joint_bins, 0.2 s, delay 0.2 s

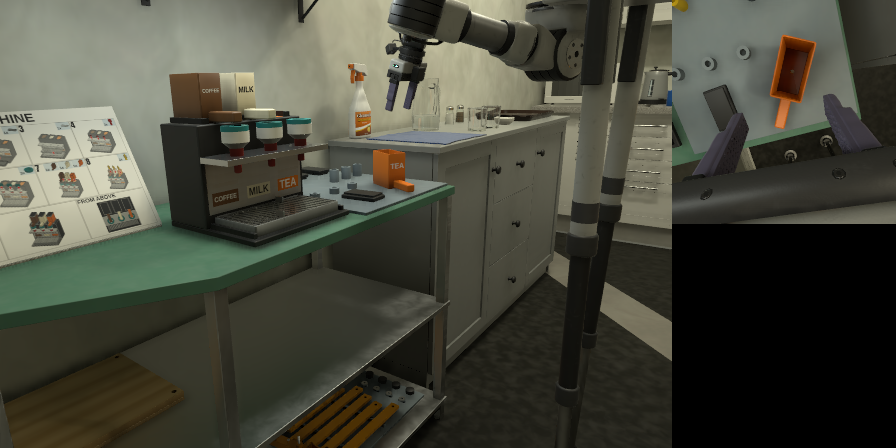R joints -70 102 76 133 87 84 -64, 643 8 1040, 29 -1 -96, -1 -100 1, 75. Torso joints 668. Base. Camera -162 1177 1103, 64 -72 -27, -75 -66 -3

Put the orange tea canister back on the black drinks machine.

129 128 129 127 128 128 128 173 128 134 132 130
